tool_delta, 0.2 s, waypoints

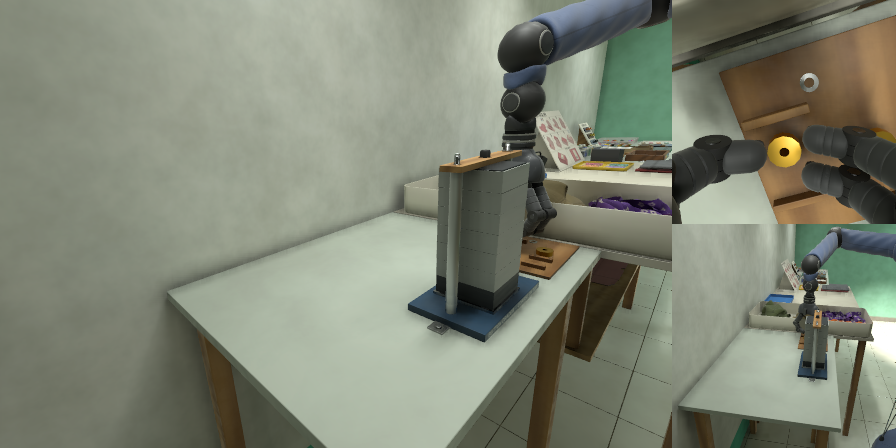R 361 251 696, -1 100 0, 38 0 -93, 25, tips 0 -24 158, 15 23 160, -15 25 160. Camera 286, -2 29 96, 100 6 0

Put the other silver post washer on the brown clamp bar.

R528509494500500496495t500501500i500496500m500495500
